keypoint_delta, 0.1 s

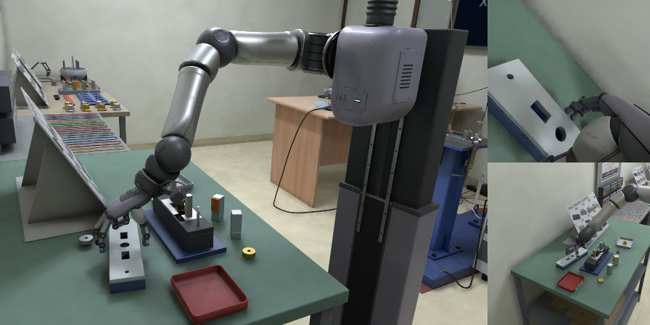R -214 403 689, 0 100 0, -95 0 -31, 67, tips 13 0 105, 20 80 106, 5 80 106, -8 35 48. Base. Camera 436, 2 31 95, 100 -5 0

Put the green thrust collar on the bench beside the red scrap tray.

R500499500504501502496501499t500498499i500501500m500501500r500499505 B500500500
